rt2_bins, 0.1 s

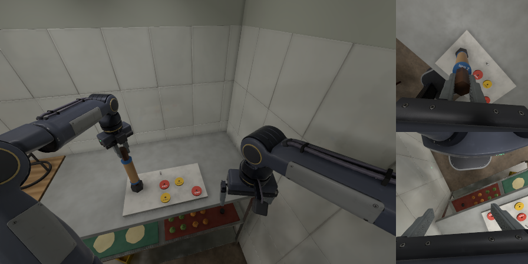R 295 -107 1121, 0 0 -100, 0 100 0, 110. L 486 351 1095, 0 0 -100, 85 -52 0, 24. Base. Camera 58 7 1559, 78 6 -62, 8 -100 0

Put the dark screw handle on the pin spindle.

0 128 128 128 128 128 128 0 128 128 128 128 128 91 255 128 128 128
